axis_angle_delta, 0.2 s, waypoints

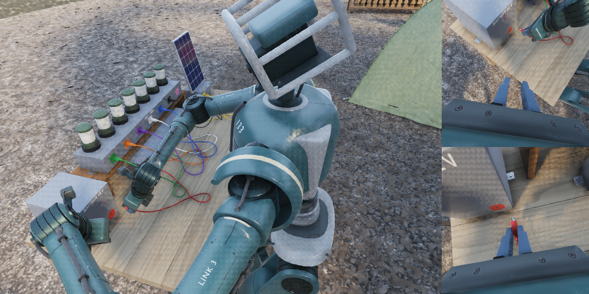R 506 81 55, 51 -1 -86, -1 -100 0, 11. L 417 310 223, 21 -42 -88, -91 -42 -1, 25. Base. Camera -23 609 813, 27 -75 -61, -95 -30 -5

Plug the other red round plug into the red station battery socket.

right position: 1.4 2.7 -0.9; rotation: 0.59 -0.50 -0.63 0.2; gripper: 0.0
left position: 0.0 0.0 0.0
base: 0.0 0.0 0.0
